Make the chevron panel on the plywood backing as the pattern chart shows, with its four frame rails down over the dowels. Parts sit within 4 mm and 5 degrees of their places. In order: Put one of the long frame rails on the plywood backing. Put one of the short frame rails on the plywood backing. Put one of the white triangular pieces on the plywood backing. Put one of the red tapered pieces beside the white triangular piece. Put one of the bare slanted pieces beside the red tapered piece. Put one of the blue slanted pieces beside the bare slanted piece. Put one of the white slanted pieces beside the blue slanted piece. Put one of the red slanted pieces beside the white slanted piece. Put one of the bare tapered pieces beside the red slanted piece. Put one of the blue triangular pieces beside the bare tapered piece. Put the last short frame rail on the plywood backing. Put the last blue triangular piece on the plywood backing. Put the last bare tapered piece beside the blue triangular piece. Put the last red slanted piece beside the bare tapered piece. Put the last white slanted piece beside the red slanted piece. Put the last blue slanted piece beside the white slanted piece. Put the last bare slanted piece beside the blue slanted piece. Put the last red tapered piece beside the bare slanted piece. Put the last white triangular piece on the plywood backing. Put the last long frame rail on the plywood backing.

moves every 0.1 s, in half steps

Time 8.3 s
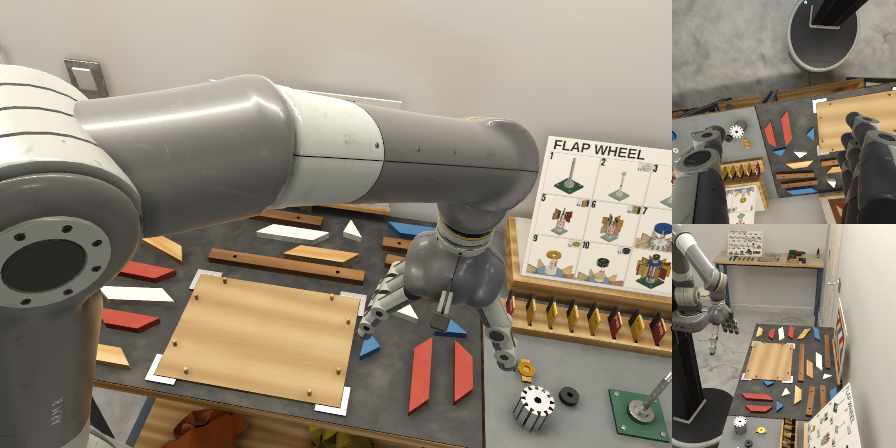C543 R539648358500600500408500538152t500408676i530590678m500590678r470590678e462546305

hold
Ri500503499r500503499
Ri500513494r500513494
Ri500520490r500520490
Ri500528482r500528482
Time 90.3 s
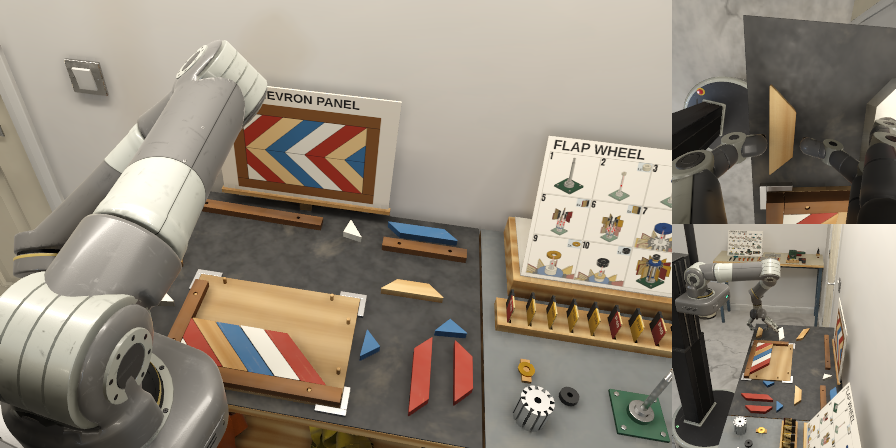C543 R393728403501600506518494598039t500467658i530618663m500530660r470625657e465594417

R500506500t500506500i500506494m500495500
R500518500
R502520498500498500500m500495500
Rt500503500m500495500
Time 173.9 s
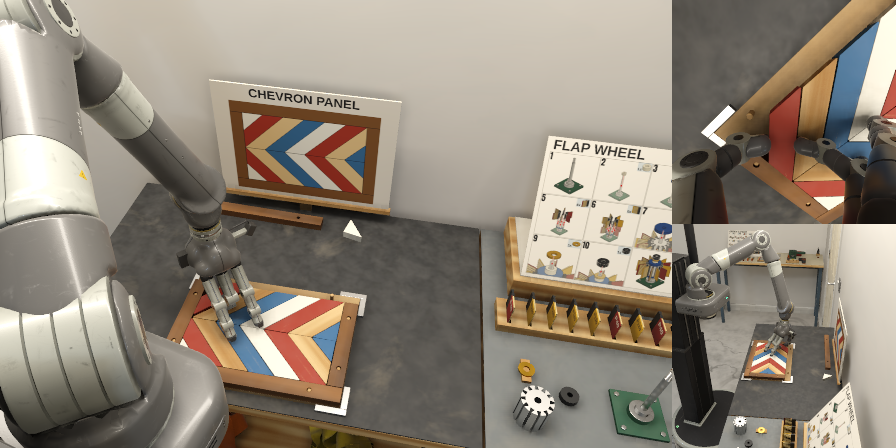C543 R446728437504600494557493418027t500472658i530611668m500522660r470610668e412571407

hold
R500498498
hold
R500500500
Rm500498499
Rt500501500m500499500
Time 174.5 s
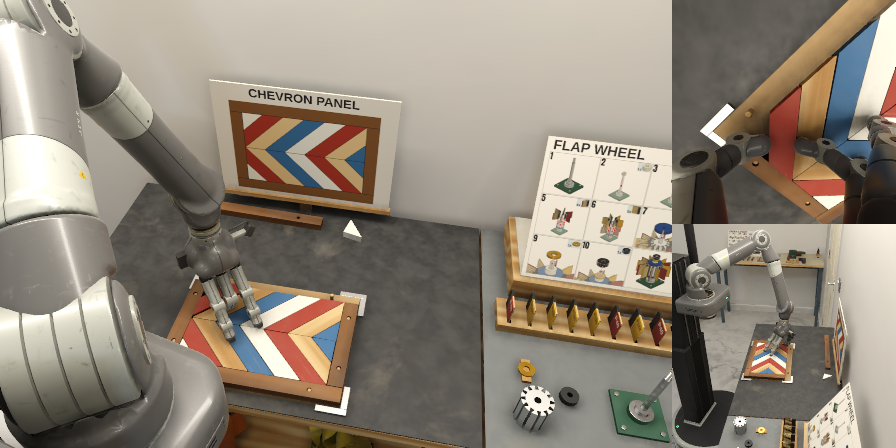C543 R446728436504600494557493418027t500472658i530611668m500522660r470610668e412571407

Rt500499500m500501500
Rt500497500m500502500
Rt500496500m500504500
Rt500498500i500506496m500505500r500506496
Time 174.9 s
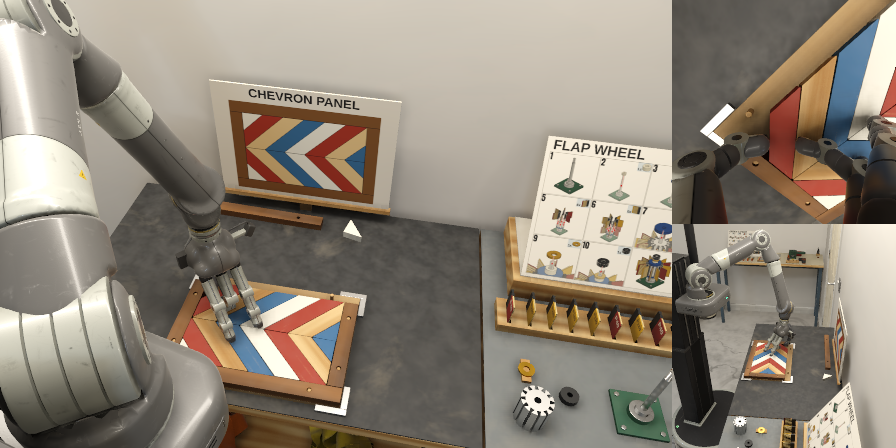C543 R446728436504600494557493418030t500470658i530611668m500524660r470610668e412571407

Ri500510493r500510493
Ri500511492r500511491
R502494500t500501500i500508493r500508493
R508474507500496500500r500505495
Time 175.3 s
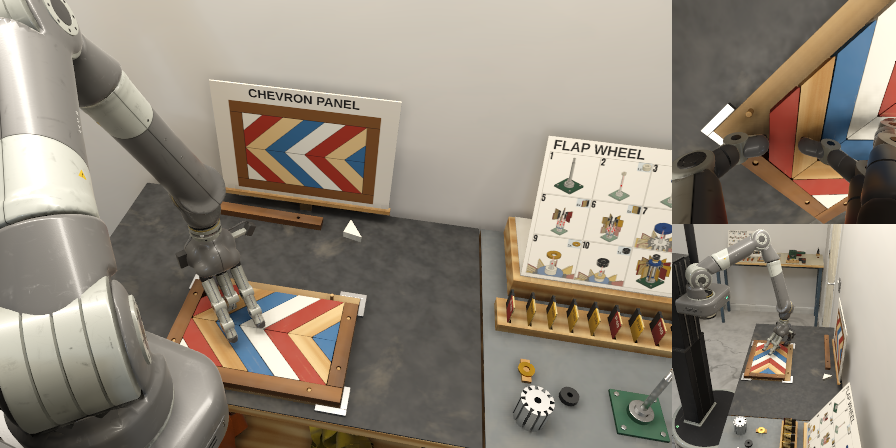C543 R446727436504600494557493418035t500470658i530621660m500528660r470620660e412570407

R518456519500490502500i500504497r500504497
R547460547501470506500i500503497
R578474575502450510500i500505496
R591488591499436513500i500502498
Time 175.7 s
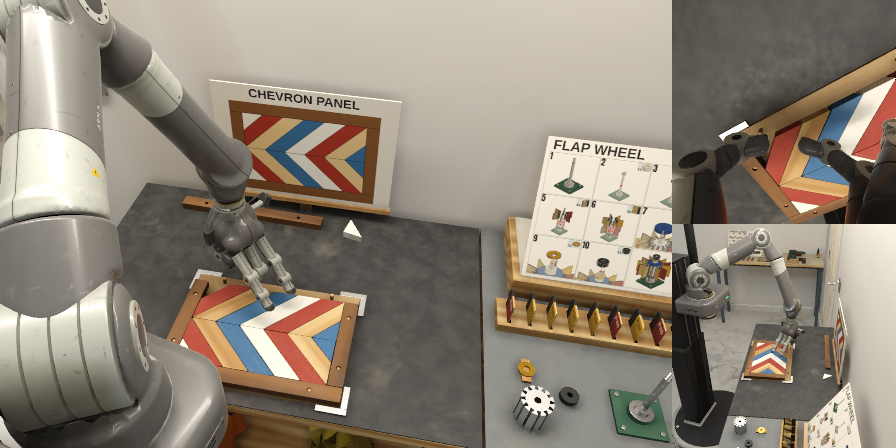C543 R459719449500600496579497438034t500470658i530624658m500528660r470625657e422566408

R591496591497428515500
R586498588497426515500
R584500584497430515500
R578502577496440511500
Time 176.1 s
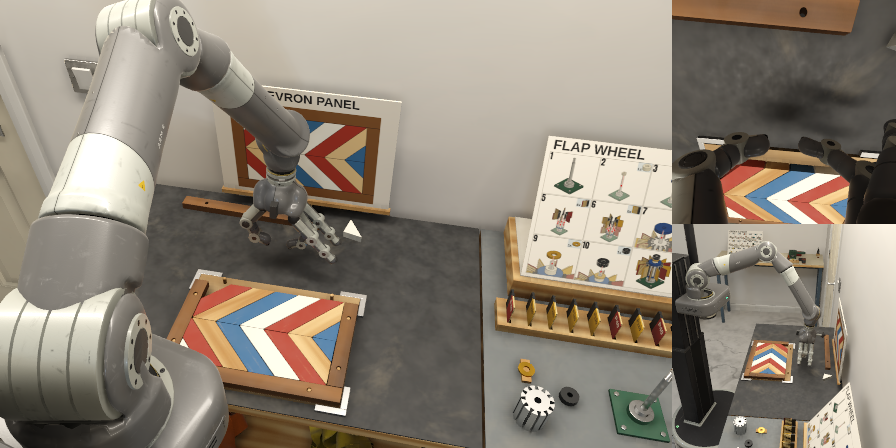C543 R478719468493599490599506489034t500470658i530624657m500528660r470624657e445577415

R570504571496452509500
R558508559497462507500
R544512544499476504500
R524514528500488502500
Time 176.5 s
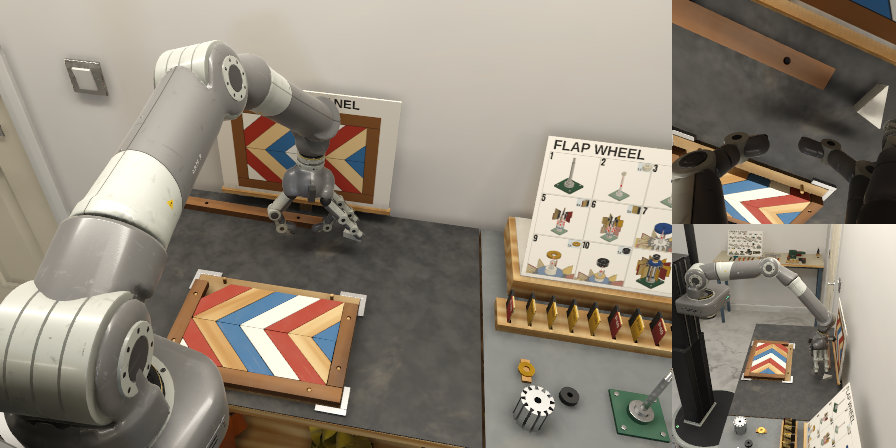C543 R489721480492599485598510515034t500470658i530624657m500528660r470624657e459593418

R509512512
R501508504502498500500
hold
hold
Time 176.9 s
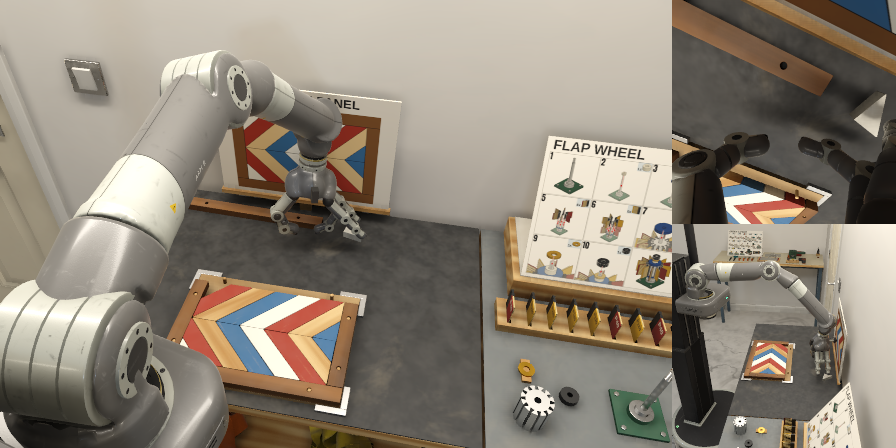C543 R490722481492599486598510516034t500470658i530624657m500528660r470624657e460597418

R500500500
hold
R504506501t500497500m500502500
R511518504500502500500
R513526503
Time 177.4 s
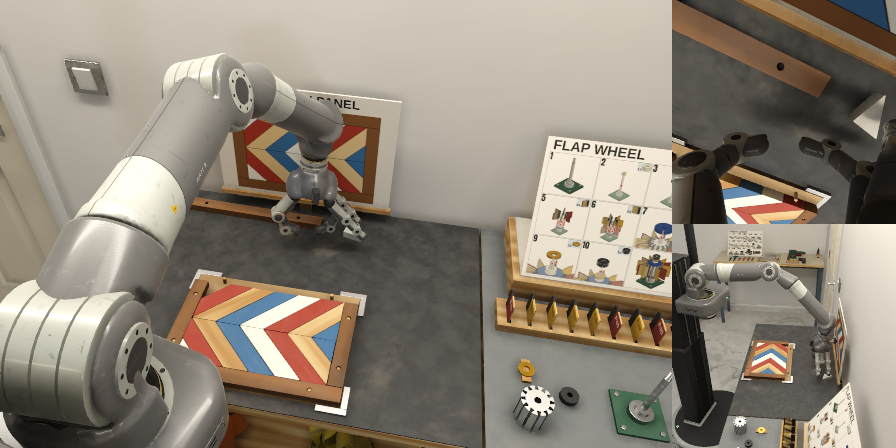C543 R491724481492599486598510516037t500469658i530624657m500529660r470624657e461599418

R506524501t500499500
R493512497
R480504492500500502500
R465496487499502506500
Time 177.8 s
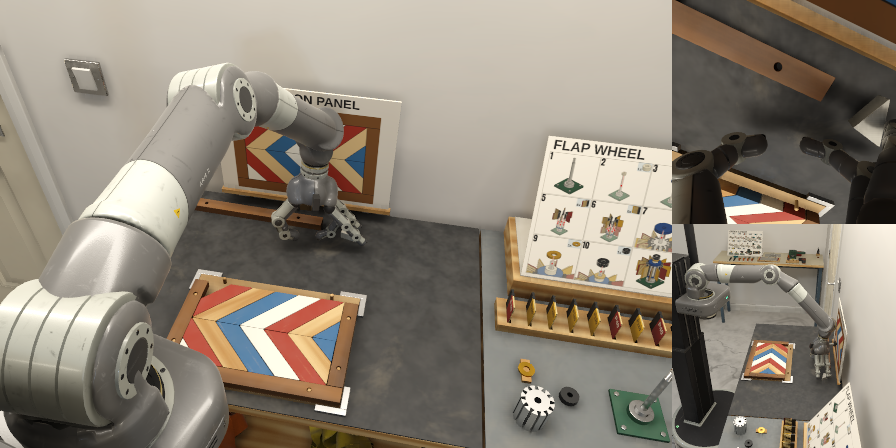C543 R490727481491599486598511515038t500468658i530624657m500530661r470624657e461601418

R449490480498502509500
R436488477498500509500
R429494472499500506500
R435498473
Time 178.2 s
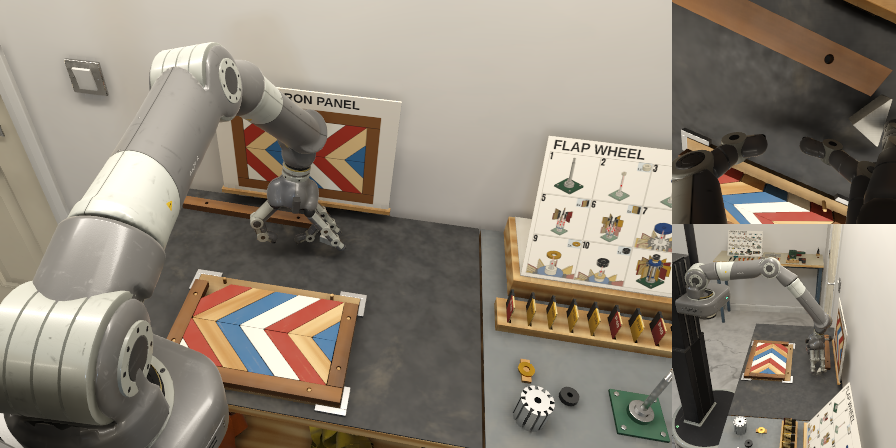C543 R478726476486598485598516515039t500468658i530625657m500530661r470624657e456593418

R446498479
R464494485
R484486493500500500500
R518480508505494493500
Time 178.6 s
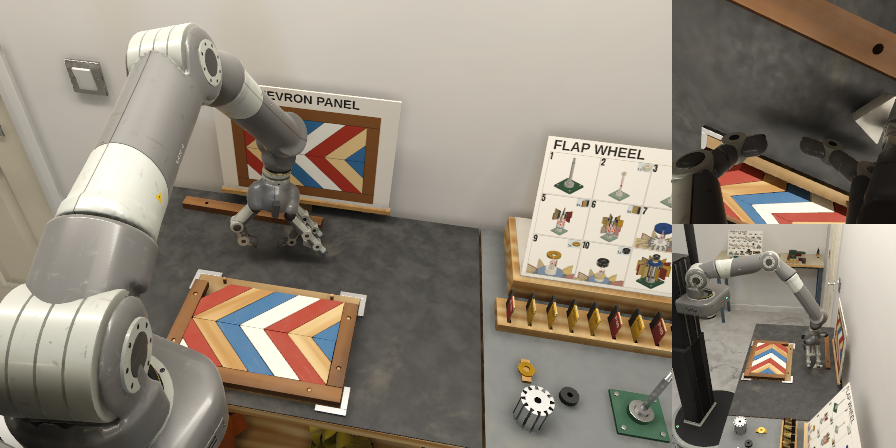C543 R468725472485598485598517514039t500468658i530625657m500530661r470624657e451587418

R561478528513482485500
R588488536518476480500
R596502539522476477500
R580518532519480482500
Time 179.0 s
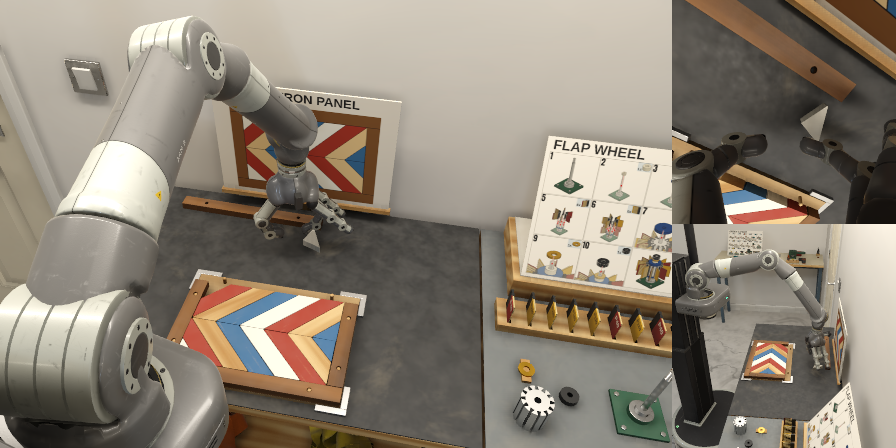C543 R482722479499600495596503529039t500468658i530625657m500530661r470624657e453585417

R547526521512488489500
R522528509
R507522503
R500510500
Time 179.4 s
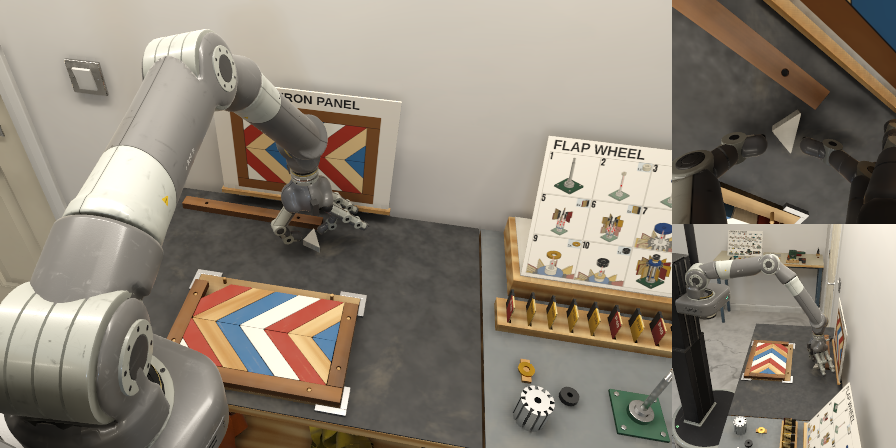C543 R492727483506600502593494536039t500468658i530625657m500530661r470624657e456590418

R500504500
hold
hold
hold
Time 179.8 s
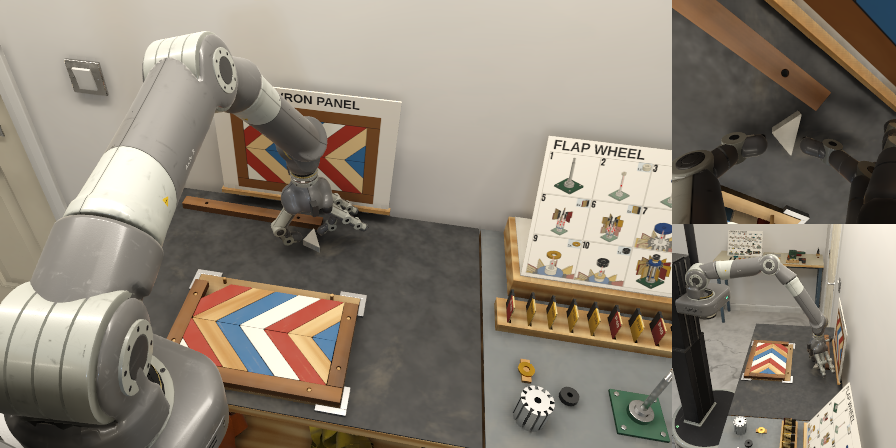C543 R492728483506600502593494536039t500468658i530625657m500530661r470624657e456590418

R500498502502508500500
R500500502502516500500
R501504504500516500500
R501506504500514500500
